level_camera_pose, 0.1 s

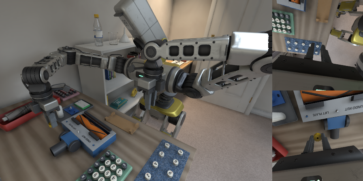R -336 388 431, 0 100 0, 82 0 -58, 25. L 63 294 442, 0 100 0, 63 0 78, 22. Base. Camera 483, 1 47 88, 100 -3 0
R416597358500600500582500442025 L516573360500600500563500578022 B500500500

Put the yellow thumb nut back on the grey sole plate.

R428597358500600500595500469000
